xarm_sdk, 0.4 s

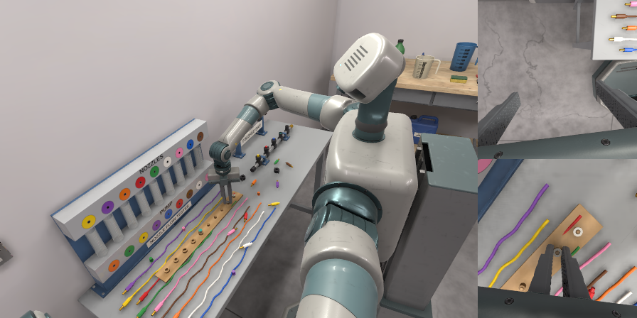R 553 -163 27, 0 0 -100, -90 -43 0, 14. L 397 602 261, 0 0 -100, 0 -100 0, 128. Base. Camera 76 613 876, 38 -73 -57, -91 -40 -9
right.set_servo_cartesian([553.3, -162.8, 27.5, -180.0, -0.1, -64.7])
right.set_gripper_position(92)
left.set_servo_cartesian([396.9, 602.3, 260.6, 179.9, 0.1, 0.1])
left.set_gripper_position(850)
base.move(0.0, 0.0, 0.0)

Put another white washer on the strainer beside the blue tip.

right.set_servo_cartesian([553.1, -163.3, 42.7, -179.9, -0.1, -64.7])
right.set_gripper_position(65)
left.set_servo_cartesian([397.1, 602.4, 260.5, 180.0, 0.1, 0.1])
base.move(-0.1, -0.1, 0.0)
